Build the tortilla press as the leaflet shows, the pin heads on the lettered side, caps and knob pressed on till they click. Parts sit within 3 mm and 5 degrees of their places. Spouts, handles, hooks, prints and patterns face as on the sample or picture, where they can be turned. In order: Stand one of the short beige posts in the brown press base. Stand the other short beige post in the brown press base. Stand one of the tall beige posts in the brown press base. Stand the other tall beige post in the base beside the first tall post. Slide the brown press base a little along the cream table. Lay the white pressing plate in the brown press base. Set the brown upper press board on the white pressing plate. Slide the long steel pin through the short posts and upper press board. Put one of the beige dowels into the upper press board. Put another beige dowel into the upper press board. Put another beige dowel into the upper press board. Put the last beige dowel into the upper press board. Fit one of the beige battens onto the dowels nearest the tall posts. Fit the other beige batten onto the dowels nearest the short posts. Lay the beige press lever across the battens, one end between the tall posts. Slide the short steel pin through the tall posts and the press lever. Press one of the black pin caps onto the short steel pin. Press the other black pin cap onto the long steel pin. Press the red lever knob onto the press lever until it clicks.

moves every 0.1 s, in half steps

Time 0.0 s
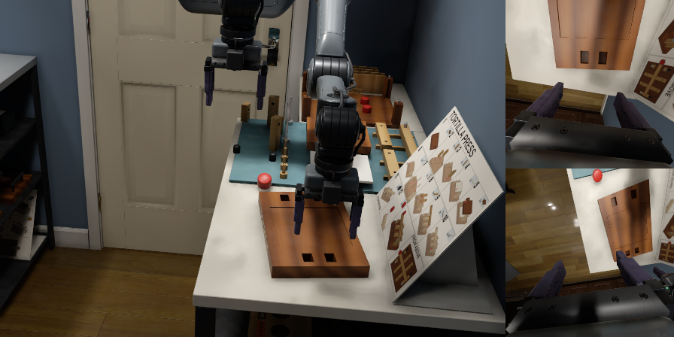C527 R496615551500600500600500493094e448501596 L543659502500600500600500493094e549611592

hold
R500502504500504500500
R501504512500508500460
R500510524500518500460
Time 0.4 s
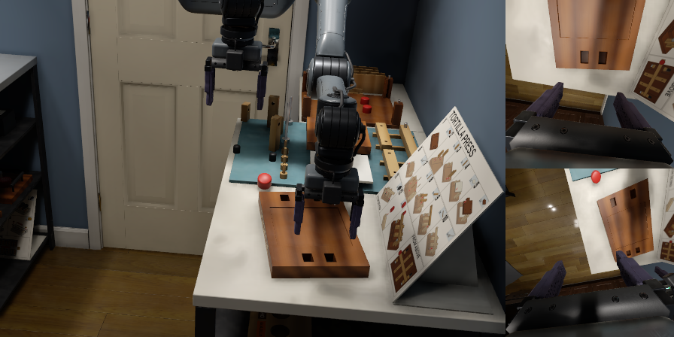C527 R496616553500600500599500488089e448501596 L543659501500600500600500493094e549611592

R498516534500528500460
R501520542500532500466
R499522546500534500500
R499522548500536500500e474520480
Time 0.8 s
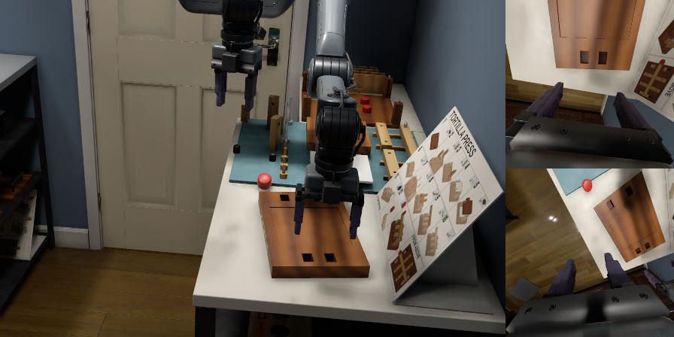C527 R496620563500600500593500463052e445501595 L543659502500600500600500493094e549611592

R499522546500536500500e472524478
R501522546500536500500
R501522548500536500500
R499522546500536500500
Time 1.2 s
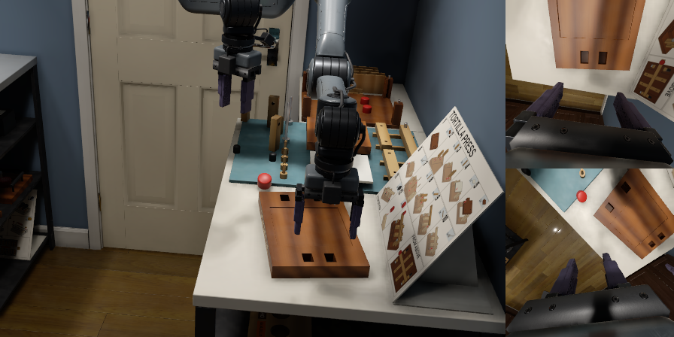C527 R496625572500600500581500442048e441506591 L543659502500600500600500493094e549611592

R499522546500536500500
R501522548502536500500
R501520546502534500500
R499522546500534500500
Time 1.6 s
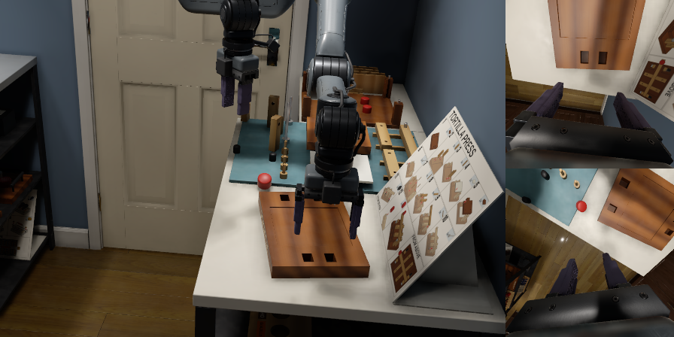C527 R496630583500600500560500420048e440510589 L543659501500600500600500493094e549611592

R499522546500536500500
R501522548500536500500
R501522546500536500500
R499522546500536500500
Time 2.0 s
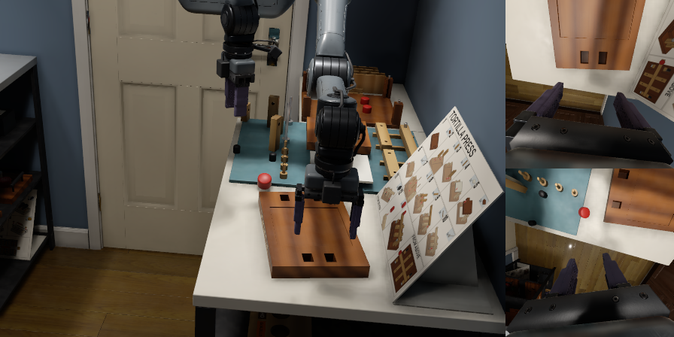C527 R496635594500600500535500406048e441514586 L543659502500600500600500493094e549611592

R499520546500536500500
R499520546500534500500
R501522544500534500500e520518495
R501518538500528500500
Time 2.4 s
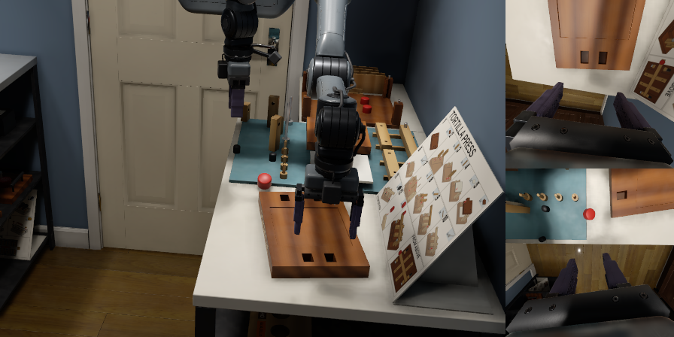C527 R497640604500600500510500400048e445519584 L543659502500600500600500493094e549611592

R500510524500520500500
R499506514500510500500
hold
hold
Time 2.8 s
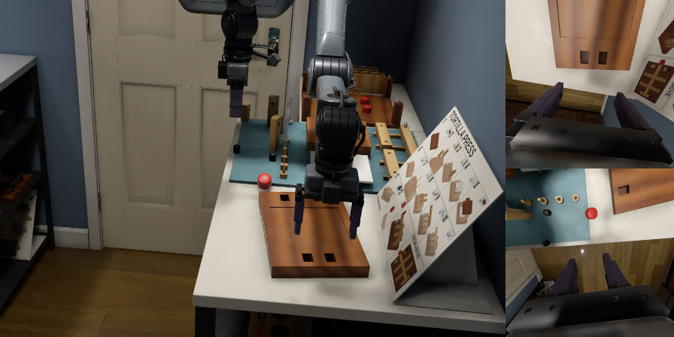C527 R496641607500600500503500400048e446521584 L543659502500600500600500493094e549611592

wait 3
L500498498
L502492494496500496500
L505484488494502494500
L505478482491504491500
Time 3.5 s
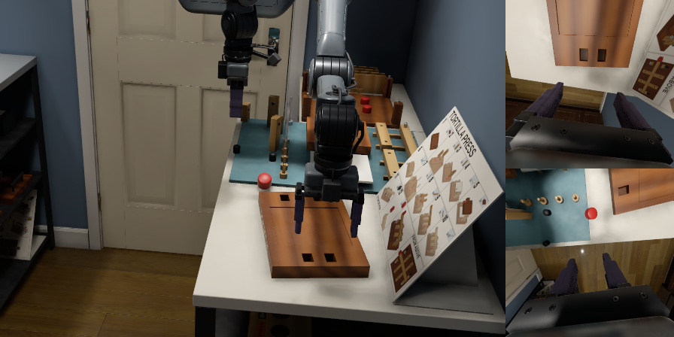C527 R496641606500600500503500400048e446521584 L543657500502600498600498492094e550611591

L506470473487504489500
L506464470483504487500
L504458470481506483500
L500452466479508481500
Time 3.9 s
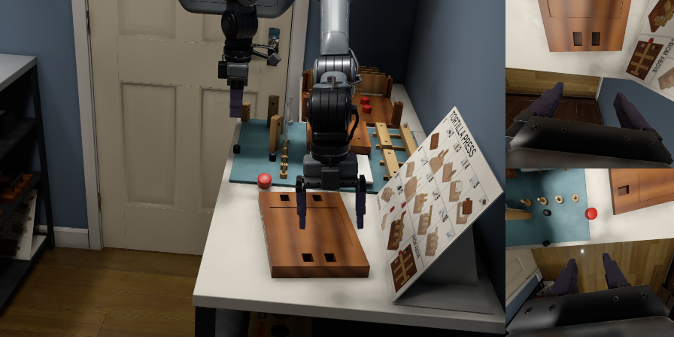C527 R497641606500600500503500400048e446521584 L544649494513598485598486489094e553610590

L497448464477510482500
L491444465474512480500
L484442467472514478500
L476444472472518478500e531484490
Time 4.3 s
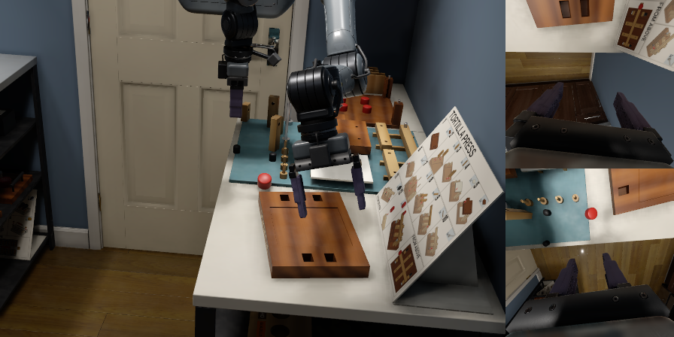C527 R496641606500600500503500400048e446521584 L542637486525590465594468485094e558608588

L466448476472520478500e535482489
L461454483472522480500e535484491
L451466491474526480500e536486493
L448476502476530480500e540484493
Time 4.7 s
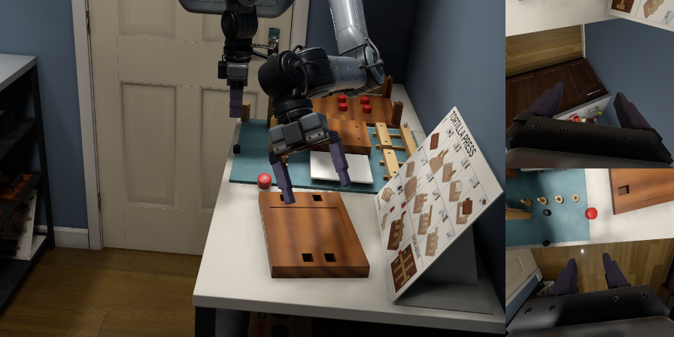C527 R496641606500600500503500400048e446521584 L533627482531575442583449478094e566604586

L445492514480532479500e542482495
L446512528487534481500e544480497
L447532540491538483500e546478499
L443536542495550482500e548468495
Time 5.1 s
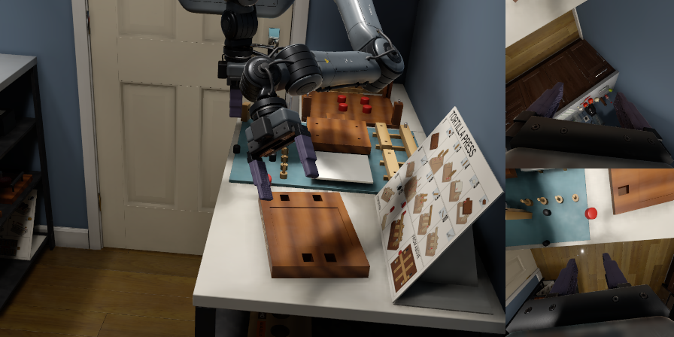C527 R496641606500600500503500400048e446521584 L521629488524563426567434466094e576599585

L434520531503564482500e541452483
L429488513507572485500e528440476
L432466505511572487500e520434472
L443458510515570487500e514432473
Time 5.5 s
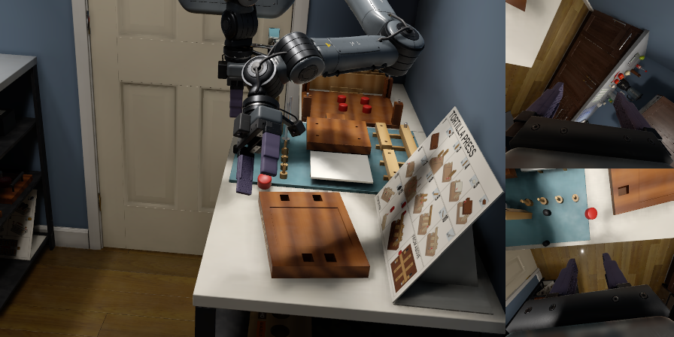C527 R496641606500600500503500400048e446521584 L506628493493565424532429437094e583587581

L455458521517568487500e514428477
L469460536519564485500e515426481
L485462547521560484500e515426485
L498462556525556486500e515428489
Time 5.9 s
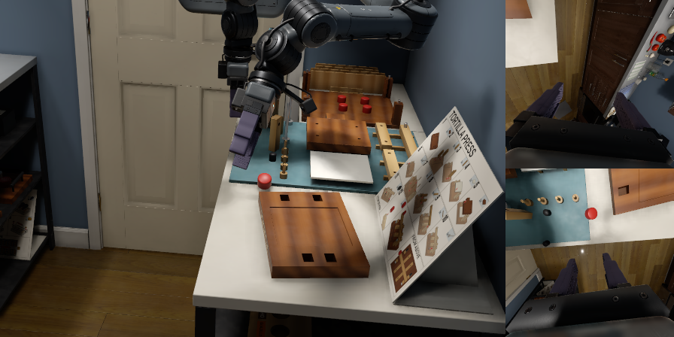C527 R496641606500600500503500400048e446521584 L500620501468577444489438422094e586571576

L513460565529552486500e514432493
L523458571529548486500e514432497
L532458576531544488500e514430501
L540462583531542486500e514426503
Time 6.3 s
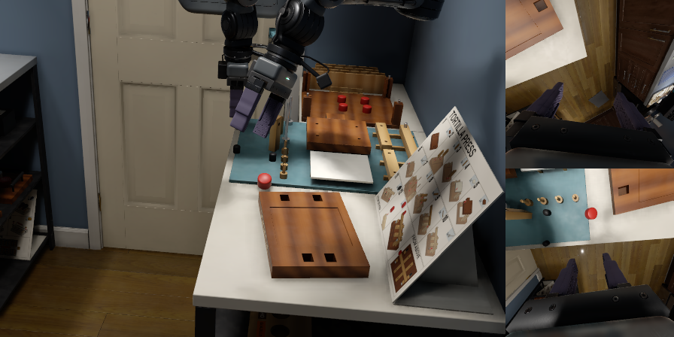C527 R496641606500600500503500400048e446521584 L505613516462589475455459421094e590556576

L542482581523542480500e510430505
L539518565510540477500e500444504
L529544546502536478500e494462500
L529556534496532478500e494470500
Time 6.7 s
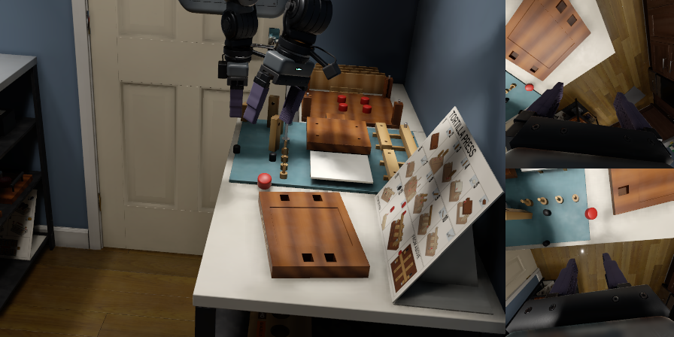C527 R497641606500600500503500400048e446521584 L514616531474596494428477434094e592544577

L532556530497530480500e498472502
L536550527499526482500e498476502
L538546527499524484500e498482502
L540542527499522486500e500480504
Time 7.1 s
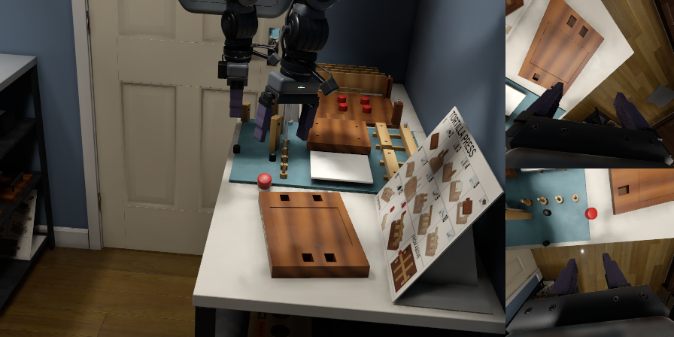C527 R496641606500600500503500400048e446521584 L522627537487599496414487451094e591539577

L540538525501518488500e500480504
L536532523501516488500e502484504
L534526522501514490500e498488502
L530522520501512492500e502488504
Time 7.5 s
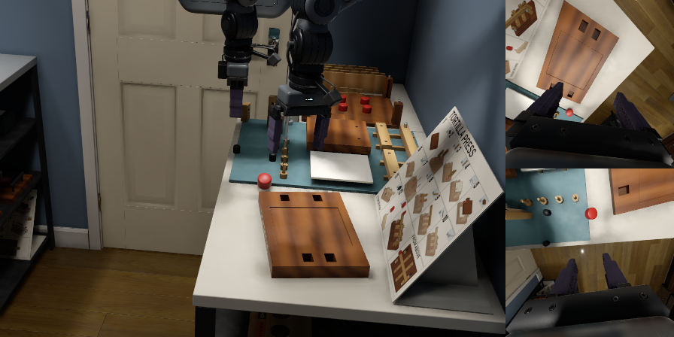C527 R496641606500600500503500400048e446521584 L530635543495600498407495463094e591535578

L527518514502510494500e502488504
L521514513502506494500e496492500
L515510509502504496500e498494500
L510506505502504498500e502496502
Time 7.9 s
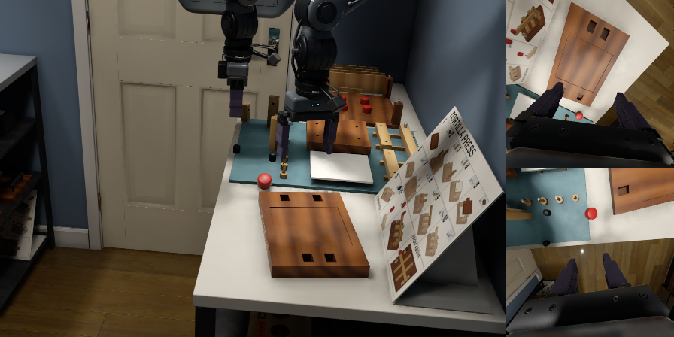C527 R496641606500600500503500400048e446521584 L535638546499600500405499468094e591533579

L506502504
hold
hold
hold
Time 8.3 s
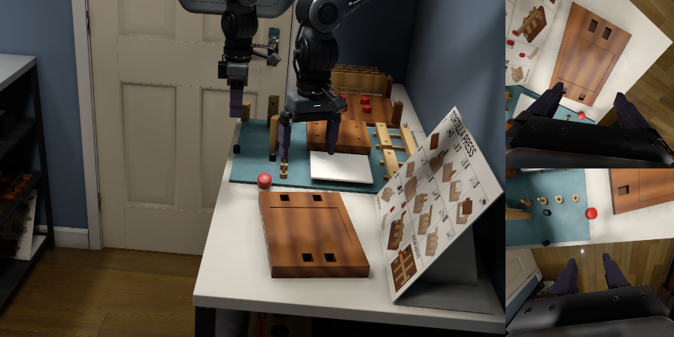C527 R496641606500600500503500400048e446521584 L536638546500600500405500469094e591533579

B498500505
B495500514
B491500523
B488500532
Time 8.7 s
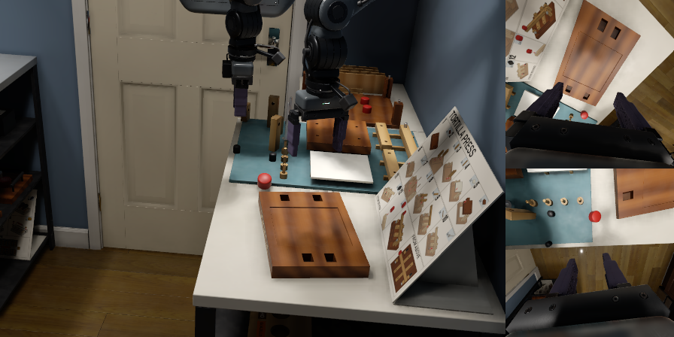C527 R499641609500600500507500400048e450521584 L540638550500600500406500466094e595533585

B485500541
B482500550
B479500557
B476499563
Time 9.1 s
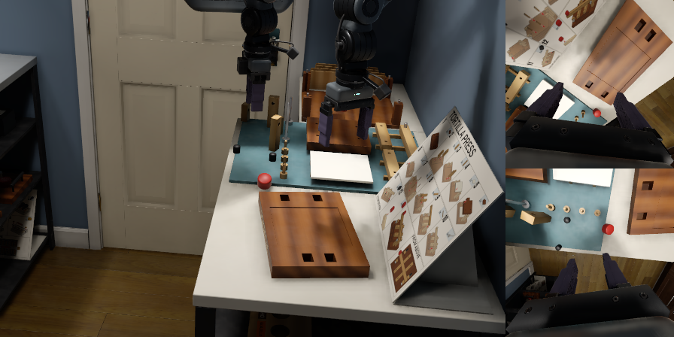C527 R509641620500600500524500403048e463521587 L560638569500600500414500450094e606533609

B474499568
B473499572
B472499576
B472498578
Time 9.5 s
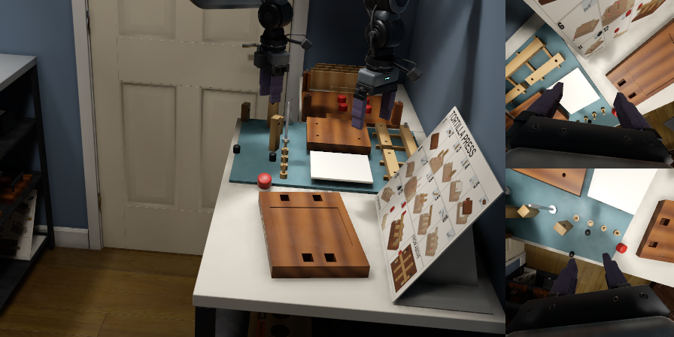C527 R519641637500600500546500411048e481521594 L581638599500600500427500431094e616533647

B471498579
B471499578
B471499577
B472499575
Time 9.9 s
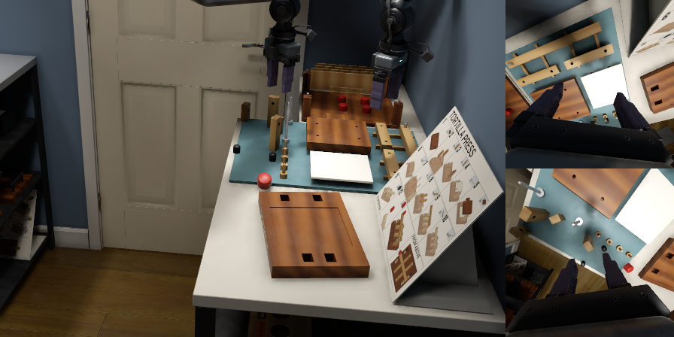C527 R526641657500600500566500425048e499521606 L594638635500600500446500416094e617533690

B474499572
B476499566
B478499560
B480499554
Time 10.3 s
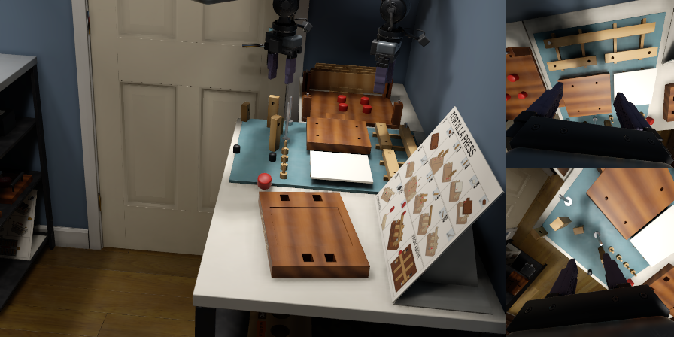C527 R527641674500600500579500439048e511521620 L598638666500600500464500407094e610533727

B483500546
B486500538
B489500529
B493500520
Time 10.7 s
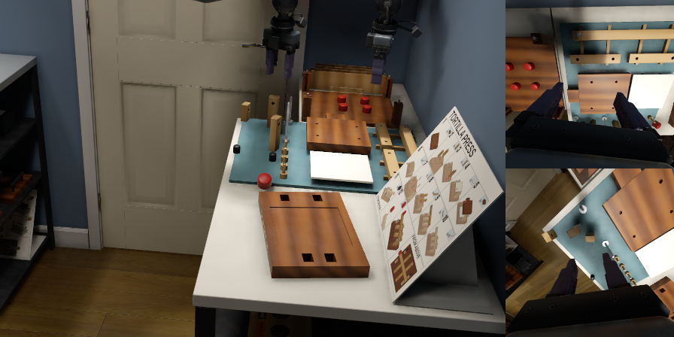C527 R526641684500600500586500448048e517521629 L598638684500600500474500403094e602533747

B496500510
hold
hold
hold
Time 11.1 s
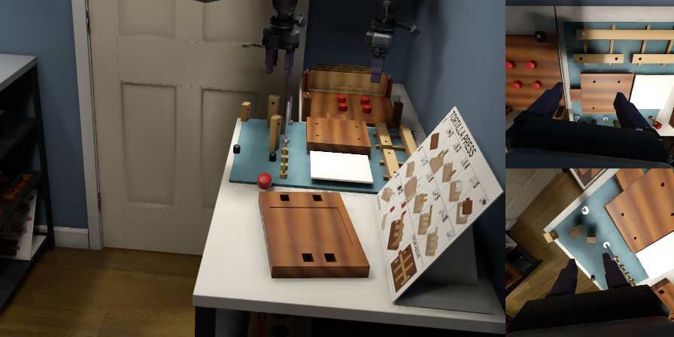C527 R526641684500600500586500449048e518521630 L598638685500600500475500403094e600533750

hold
hold
R502514500500504500500 L501502512
R504534500500510500500 L504502530
R508558503500516500500e522564498 L508504556
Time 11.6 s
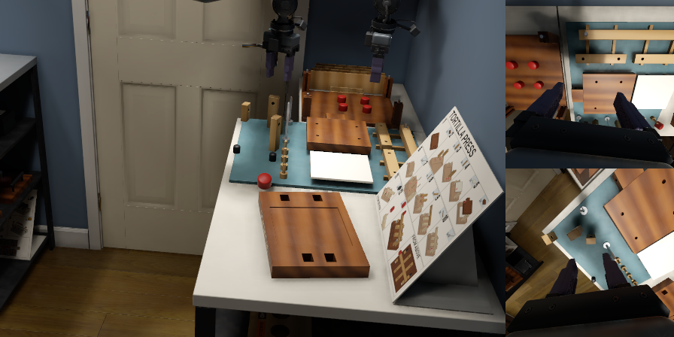C527 R527644684500600500584500446048e519524631 L598639688500600500475500403094e601533753

R508576503500520500500e523604482 L509508574e503514576
R506580502500516500500e514616473 L510510587e501528592
R504570500500508500500e504602476 L511510591
R502552500500504500500e501568490 L512508587
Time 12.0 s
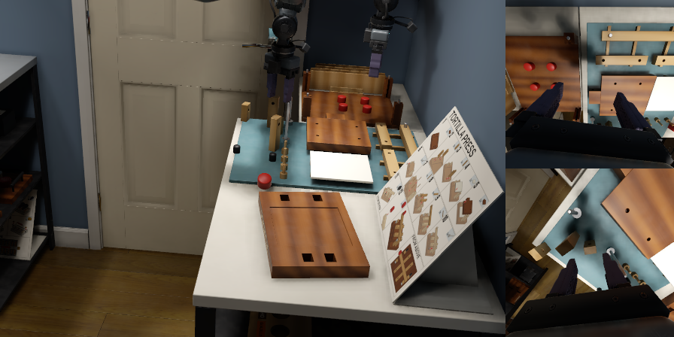C527 R528661685500600500578500437048e523547626 L601640706500600500475500403094e600537772

R500534500e499546492 L512508579
R500518500500500498500e496528494 L506506560e485516565
L503504538e489524545
L503502518
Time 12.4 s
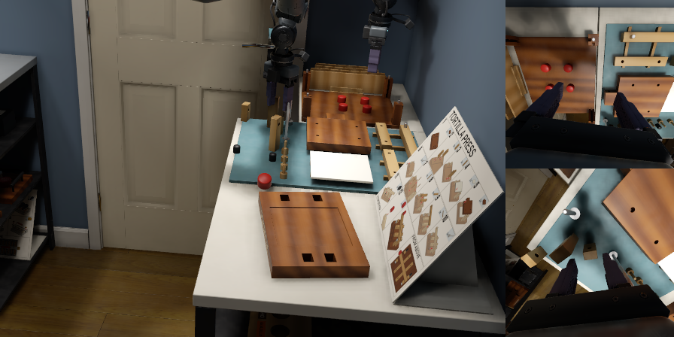C527 R528665685500600500577500436048e522553625 L602642719500600500475500403094e597541786

hold
hold
hold
R500512500
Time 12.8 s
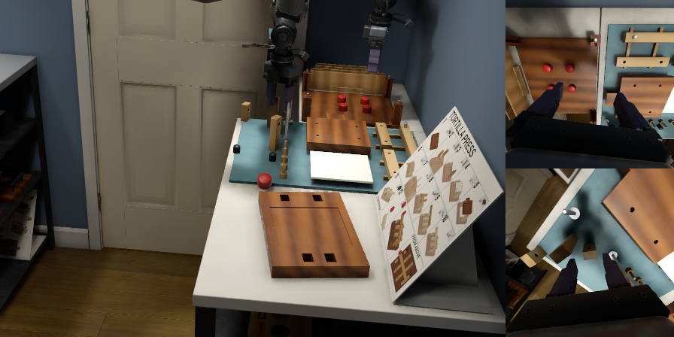C527 R528665685500600500577500436048e522553625 L603642720500600500475500403094e597542787

R502528500500502500500
R500544500500504500500e498542502
R502552500e492562495
R500546498e489556493
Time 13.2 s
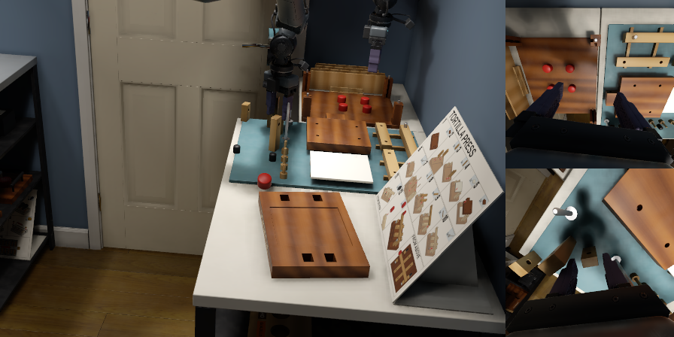C527 R528673685500600500576500435048e522562625 L603642720500600500475500403094e597541786

R500532498e494532496
R500516498e498512500
R500506500e500504502
Re500500500
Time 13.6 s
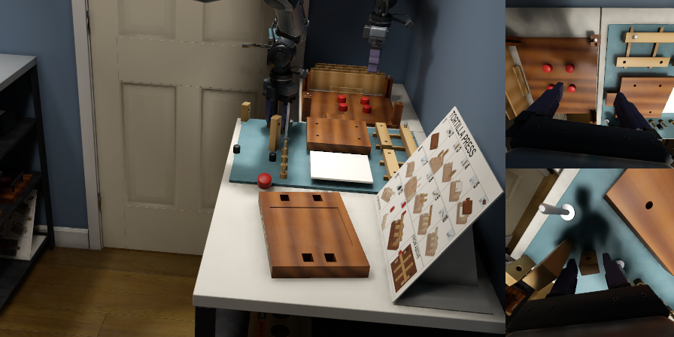C527 R528679684500600500576499435048e521567625 L603642720500600500475500403094e597542786

R500500500500500500460
R500498500500500500460
R500500500500500500460
hold
hold
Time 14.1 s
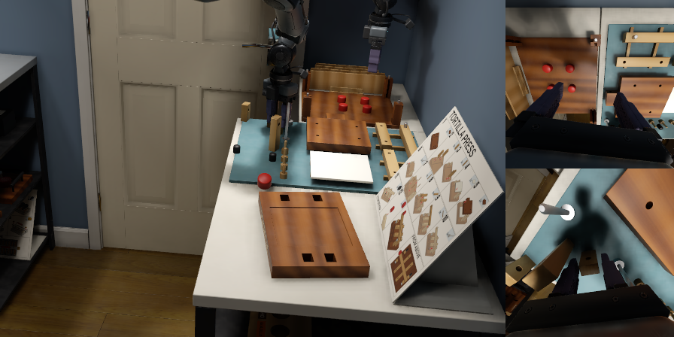C527 R528679684500600500576499435036e521567625 L603642720500600500475500403094e597541786

R500500500500500500465
hold
hold
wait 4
R500482500
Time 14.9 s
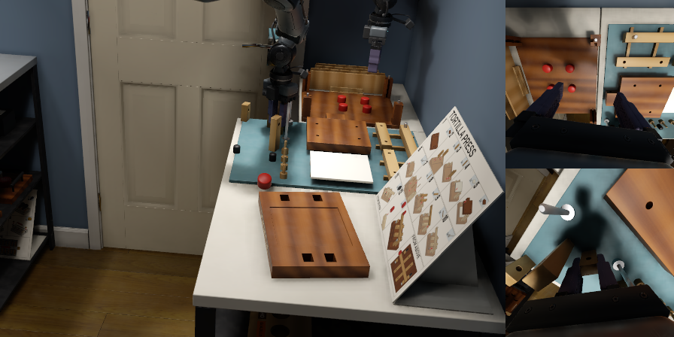C527 R528678684500600500576499435029e521567625 L603642720500600500475500403094e597541786

R498464498
R491448489
R476442476500502502500
R454458451
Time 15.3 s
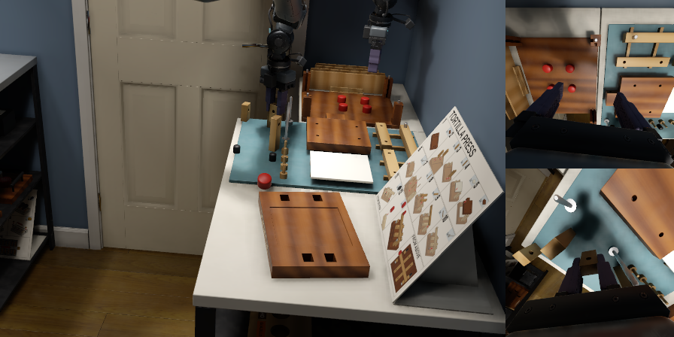C527 R524667680500600500575500434029e520559620 L603642721500600500475500403094e597541786

R437480430500502500500
R428490423500502500500
R428492419500504500500e443480426
R436492414500506500500e432478419
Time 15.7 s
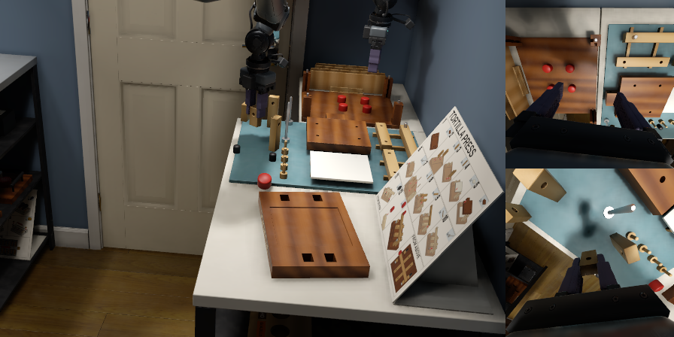C527 R509665663501600500574500432029e509555604 L603642720500600500475500403094e597542786

R445492410500508500500e401504405
R457494405500510502500e370526399
R469496398500512502500e355522410 L498500500
R486498393498516500500e365506432
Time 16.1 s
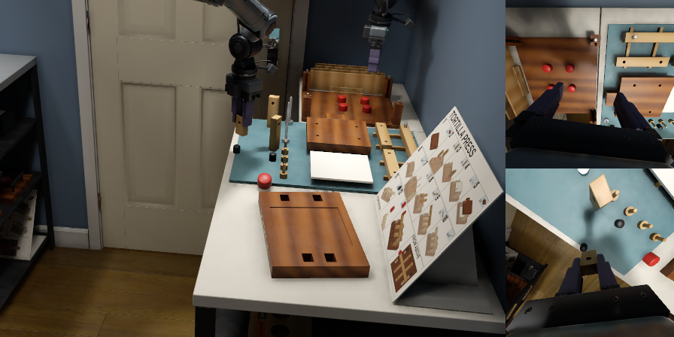C527 R501663641500600500568500426029e482557583 L602642720500600500475500403094e597541787

R498500392498520500500e384492454
R510498393500520500500
R520498394500522500500
R529498396498524500500
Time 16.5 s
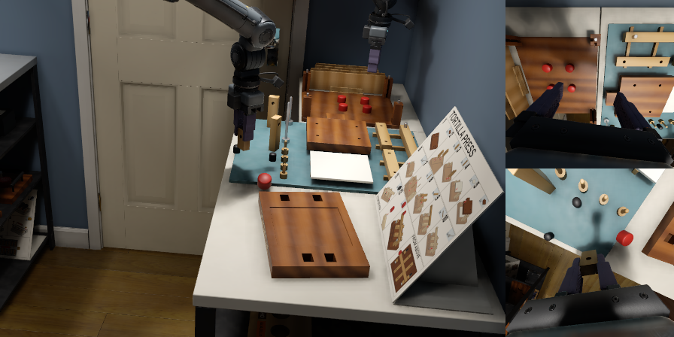C527 R503663618500600500555500416029e460554575 L602642720500600500475500403094e597542787

R535500399498524500500
R547498404500524500500
R558498412500524500500e512490501
R571498423498524498500e536492505
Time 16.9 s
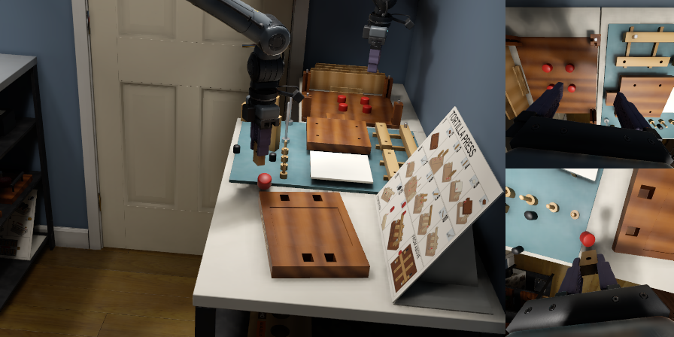C527 R514663597500600500538500408029e457552575 L602642720500600500475500403094e597542786

R581498432498524498500
R590498443500524500500
R595496451500524500500
R599496455500524500500
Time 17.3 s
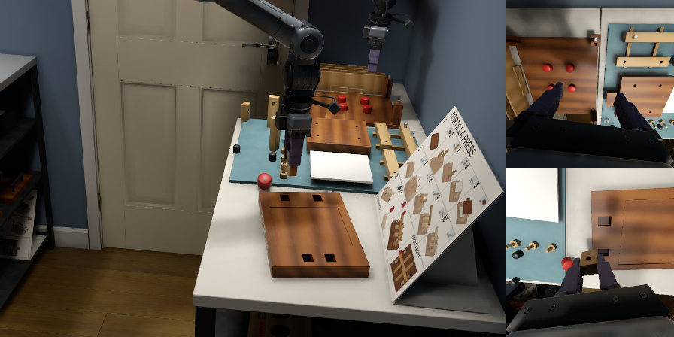C527 R535662585500600500520500402029e470553578 L602642720500600500475500403094e597541786

R593502457498522500500
R574520467498518498500
R548538476498512498500
R523544486
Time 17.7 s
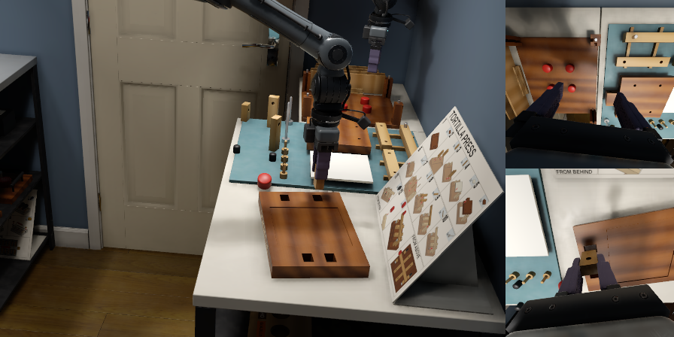C527 R549668578500600500509500400029e485559585 L602642720500600500475500403094e597541786

R506536496
R498520498500500500500
hold
R502500500
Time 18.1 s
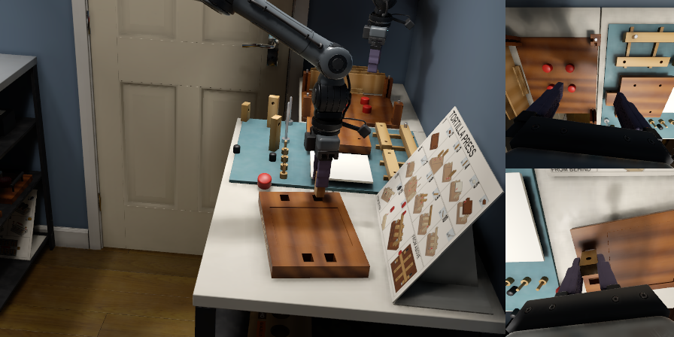C527 R549671578500600500509500400029e487562586 L602642720500600500475500403094e597541786

hold
hold
R498504500
R496508500
R496512500500502502500
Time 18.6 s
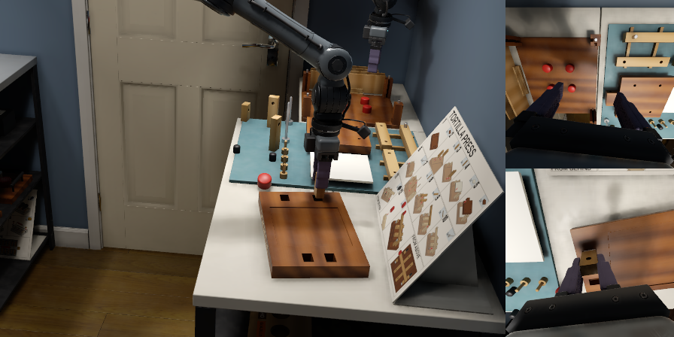C527 R549672578500600500509500400029e487563586 L602642720500600500475500403094e597541786

R498512500
R500510500
R500510500
R498512500
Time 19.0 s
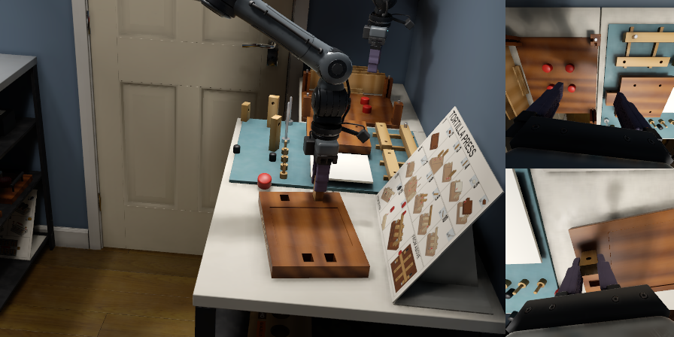C527 R549674578499600500508500400029e488564587 L602642720500600500475500403094e597541786

R498514502
R496518504
R496520504
R496522504
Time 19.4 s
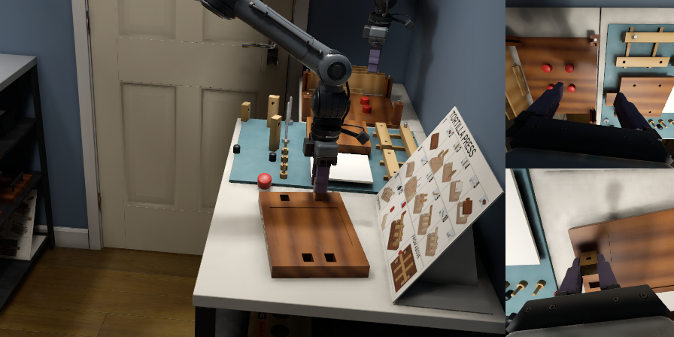C527 R549675578499600500508500400029e488565587 L602642720500600500475500403094e597541786

R496526504
R496528504
R496530504
R496530504
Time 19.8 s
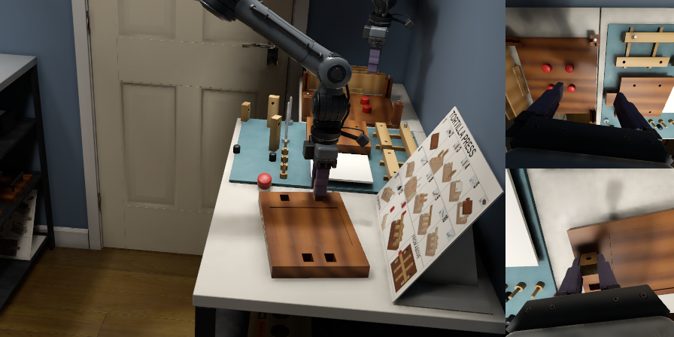C527 R549677578499600500508500400029e489566588 L602642720500600500475500403094e597541786

R494530504
R492530507
R490530507
R491530509
